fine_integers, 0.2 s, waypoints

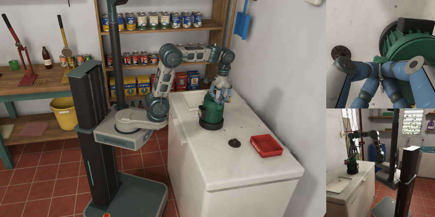R 526 212 214, 1 0 -100, 18 98 0, 12, tips 0 -14 157, 15 0 157, 0 17 156, -16 0 157. Base. Camera 589 -1018 927, -25 80 -54, 95 31 1
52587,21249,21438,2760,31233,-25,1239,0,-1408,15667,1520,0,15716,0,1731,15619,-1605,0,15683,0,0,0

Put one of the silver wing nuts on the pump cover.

52736,21302,21425,2700,31244,-1,0,0,-556,15235,151,200,14987,0,190,14777,-324,200,15083,3,1,-2
